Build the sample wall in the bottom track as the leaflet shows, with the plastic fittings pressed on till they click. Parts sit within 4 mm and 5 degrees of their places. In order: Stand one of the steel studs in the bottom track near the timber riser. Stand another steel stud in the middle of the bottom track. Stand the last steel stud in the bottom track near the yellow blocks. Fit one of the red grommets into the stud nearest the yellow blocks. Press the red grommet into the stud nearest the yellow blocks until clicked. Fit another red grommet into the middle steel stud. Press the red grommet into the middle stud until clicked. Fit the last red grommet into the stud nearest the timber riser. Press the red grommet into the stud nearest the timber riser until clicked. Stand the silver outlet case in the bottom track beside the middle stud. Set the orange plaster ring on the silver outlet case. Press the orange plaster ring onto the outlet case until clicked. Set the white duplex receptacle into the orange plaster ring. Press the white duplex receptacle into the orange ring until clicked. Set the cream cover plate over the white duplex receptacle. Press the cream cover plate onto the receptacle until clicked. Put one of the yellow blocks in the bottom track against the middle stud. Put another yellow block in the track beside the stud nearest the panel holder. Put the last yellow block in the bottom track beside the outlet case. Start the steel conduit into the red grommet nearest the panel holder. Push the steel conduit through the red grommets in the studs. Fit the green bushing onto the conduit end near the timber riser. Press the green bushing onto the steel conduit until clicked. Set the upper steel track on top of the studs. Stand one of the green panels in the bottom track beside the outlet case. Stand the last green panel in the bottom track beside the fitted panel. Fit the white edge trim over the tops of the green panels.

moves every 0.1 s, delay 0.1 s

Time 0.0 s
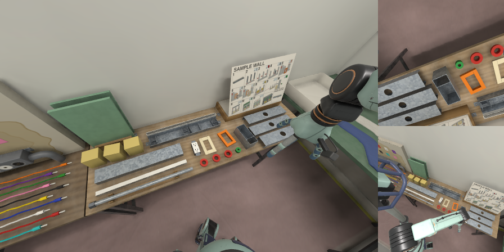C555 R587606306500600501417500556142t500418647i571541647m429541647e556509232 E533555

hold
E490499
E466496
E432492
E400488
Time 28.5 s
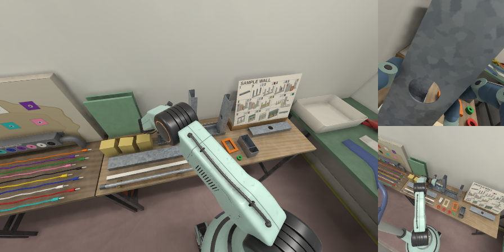C550 R505636385594508532532501405051t500449646i510522640m489522641e491574317 E488550

R501508499499499501500
R500512499
R500514500500500500500
R500515501
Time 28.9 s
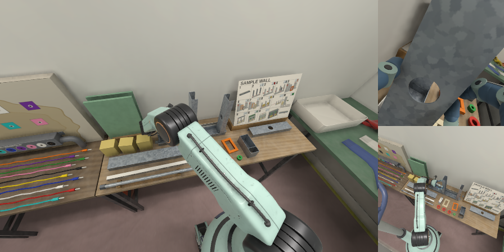C550 R505640385594509533533500406051t500448646i510522640m489522641e490575317 E488550

R500515500
R500515499
R499513500
R498511500
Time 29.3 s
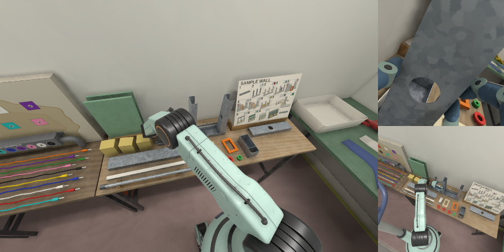C550 R505647385594509532532500405051t500448646i510522640m489522641e489581318 E488550

R499508499
R499505499
R500502500
hold
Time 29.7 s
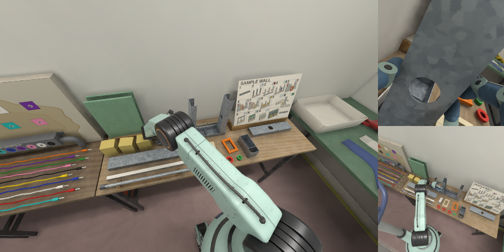C550 R505650385594509532532500405051t500449646i510522641m489522641e489585318 E488550

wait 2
R499501500t500522497i492489495m506487495
Rt500499500i499500500m501500500
Rt500498500i502501500m498501500
Rt500496500i504501501m496502501
Rt500491500i518507503m482507503
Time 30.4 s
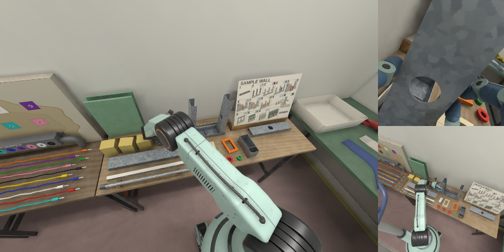C550 R504651385594509532532501405055t500446646i511524641m488523641e489585319 E488550

Rt500480499i539515504m462514504
Rt500487500i539510504m465509504
Rt500497500i525503502m477503502
Rt500507500i509496500m491497500
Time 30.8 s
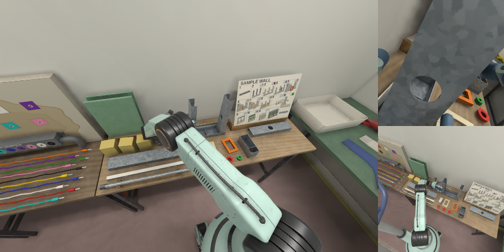C550 R504651385594509532533501405108t500430646i547535646m454534646e489585318 E488550

Rt500510500i502496500m497497500
R497499499500499500500t500507500m498498500
R492499496500496500500
R485498493500493500500
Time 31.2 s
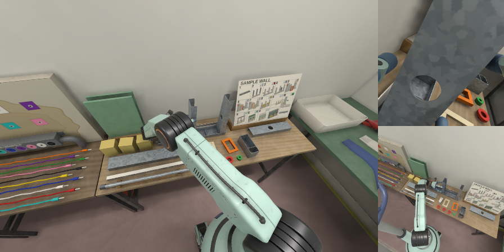C550 R503650384593509535535501406104t500440646i552530646m449530646e488584317 E488550

R480498491500490500500
R481498491500491500500
R485498493500493500500
R490499496500495500500
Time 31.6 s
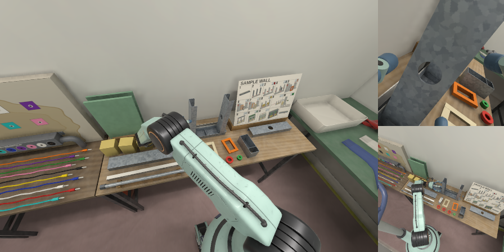C550 R496650381589509545546501411104t500440646i552530646m449530646e485581314 E488550

hold
hold
hold
R503500487
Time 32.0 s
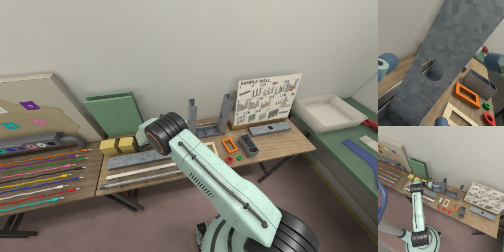C550 R494649381587509548548501413104t500440646i552530646m449530646e484580312 E488550

R505499472
R507498456
R511497447t500503500i497498500m503498500
R520491446498500499500
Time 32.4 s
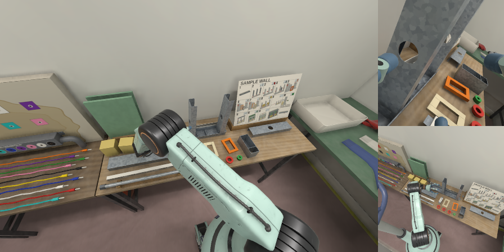C550 R497649364587509549549501413103t500441646i551530646m449530646e481570306 E488550

R530485450496500497500t500503500
R542480460494500495500t500503500i494496500m506496500
R550477469493500495500t500513500i481489499m519489499
R556477477492501496500t500503500i494496500m506497500
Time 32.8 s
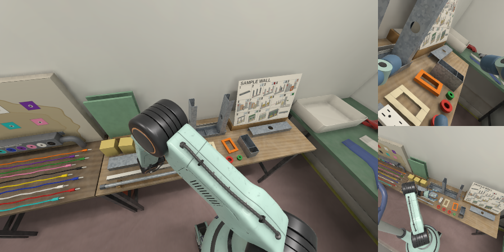C550 R513641346586508550551491414086t500447646i543525646m457525646e486555300 E488550

R557479481492501497500t500497500i505503500m495503500
R560482481492501498500
R559487482492503500500
R561493484493505503500t500499500i503502500
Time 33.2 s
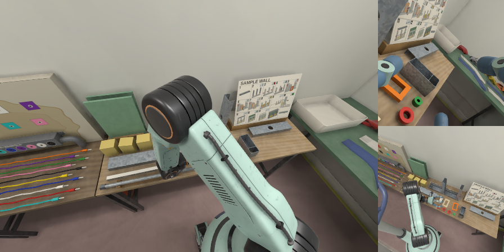C550 R535634338586510549550481416092t500444647i547527646m454527646e494544300 E488550

R560499488494507507500m498501500
R557510499497510513500
R556519510501514518500
R558519512504516519500
